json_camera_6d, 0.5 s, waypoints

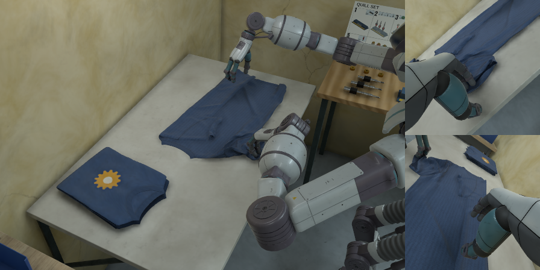R 174 -287 1939, 1 75 66, -71 47 -52, 75, tips 21 10 153, 30 106 155, 6 105 155. L 252 81 1660, 0 75 66, 76 43 -49, 49, tips 21 -23 153, 30 -93 154, 6 -93 154. Base. Camera 1989, -1 -75 -66
{"right": {"position": [0.174, -0.287, 1.939], "rotation": [0.701, 0.464, -0.542, -0.713, 0.470, -0.520], "gripper": 0.075, "thumb": [0.021, 0.010, 0.153], "index": [0.030, 0.106, 0.155], "middle": [0.006, 0.105, 0.155]}, "left": {"position": [0.252, 0.081, 1.660], "rotation": [0.651, -0.505, 0.568, 0.759, 0.428, -0.490], "gripper": 0.049, "thumb": [0.021, -0.023, 0.153], "index": [0.030, -0.093, 0.154], "middle": [0.006, -0.093, 0.154]}, "base": [0.000, 0.000, 0.000]}

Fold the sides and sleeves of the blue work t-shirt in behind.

{"right": {"position": [0.174, -0.287, 1.939], "rotation": [0.701, 0.465, -0.542, -0.713, 0.470, -0.520], "gripper": 0.075, "thumb": [0.022, 0.010, 0.153], "index": [0.030, 0.105, 0.155], "middle": [0.005, 0.106, 0.155]}, "left": {"position": [0.277, 0.095, 1.637], "rotation": [0.651, -0.505, 0.567, 0.759, 0.427, -0.491], "gripper": 0.049, "thumb": [0.022, -0.023, 0.154], "index": [0.030, -0.093, 0.154], "middle": [0.006, -0.093, 0.154]}, "base": [0.000, 0.000, 0.000]}
